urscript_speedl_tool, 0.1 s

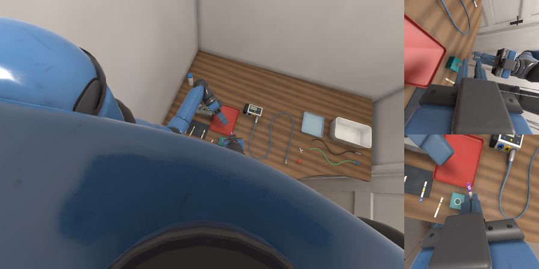R 164 779 232, 13 82 56, 98 -19 5, 6. L 123 743 318, 59 47 -66, -4 -79 -61, 18. Camera 897, 0 95 31, 100 0 0

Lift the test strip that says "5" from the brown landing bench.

speedl(in_tool([0.073, -0.012, 0.011, 0.15, 0.16, -0.59]), a=5) # right
rq_move(239) # right
speedl(in_tool([0.003, 0.004, 0.003, -0.03, 0.00, 0.05]), a=5) # left
rq_move(206) # left
